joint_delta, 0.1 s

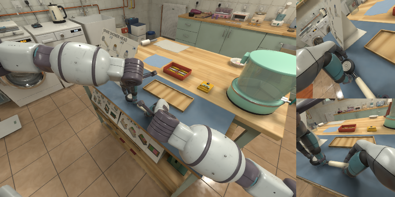R joints 79 21 -74 123 7 -85 116, 611 193 21, 19 61 -77, 95 -30 0, 7, tips 22 37 153, 24 74 154, 9 55 79. L joints 124 62 -105 125 51 -97 121, 649 327 47, 0 0 -100, -56 -83 0, 73, tips 21 -11 153, 34 -104 155, 9 -105 154. Torso joints 362. Base. Head 24 44. Camera 232 33 514, 65 29 -70, 40 -91 0

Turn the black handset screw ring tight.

R500500500500500501500493t501514496i502488496m500500500 L500498500499501497499498t500498500i500500500m500501500 B500500500 E500500
